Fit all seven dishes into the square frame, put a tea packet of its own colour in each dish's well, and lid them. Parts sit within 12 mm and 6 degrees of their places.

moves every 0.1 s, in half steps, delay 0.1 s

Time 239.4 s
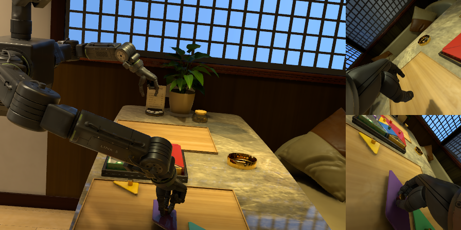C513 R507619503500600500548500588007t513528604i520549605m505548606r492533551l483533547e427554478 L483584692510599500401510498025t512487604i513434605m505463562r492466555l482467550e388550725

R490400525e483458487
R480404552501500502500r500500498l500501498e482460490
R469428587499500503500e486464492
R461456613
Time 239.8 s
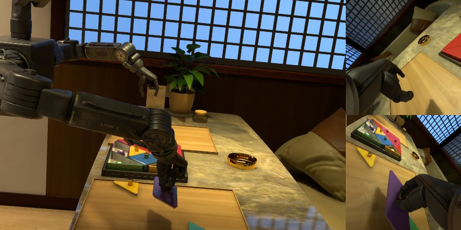C513 R505604510500600500549501587007t513528604i520549605m505547606r492533549l482533544e424547476 L483584692510599500401510498025t512487604i513434605m505463562r492466555l482467550e388549725

R455480630499500503500r499501499l500501499
R454490636500500504500
R451496640500498504500
R451498640500498504500e535482523
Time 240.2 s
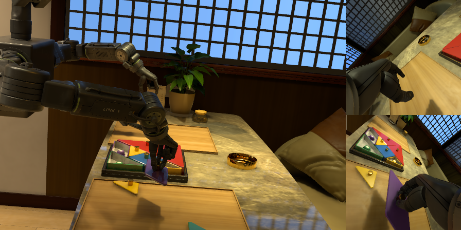C513 R497602532498600498549503587007t513528604i520549605m505547606r491534548l482534544e425545477 L483584692510599500401510498025t512487604i513434605m505463562r492466555l482467550e388550725

R451500640500498504500i499495499r500501499l500501499e540478527
R452500637500500504500e552476539
R452498637499500503500e555472544
R452498637499500503500e561470554
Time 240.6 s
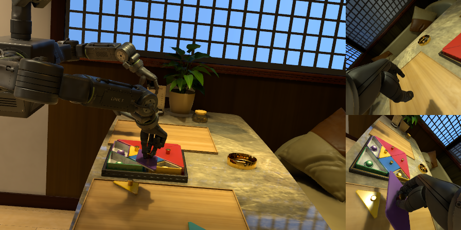C513 R490602555495600497548505588007t513528604i520549605m505548606r492535547l482535543e432541482 L483584692510599500401510498025t512487604i513434605m505463562r492466555l482467550e388550725

R452498637499500503500
R452498637500500504500
R452498637500500504500
R452498637500500504500e570476596
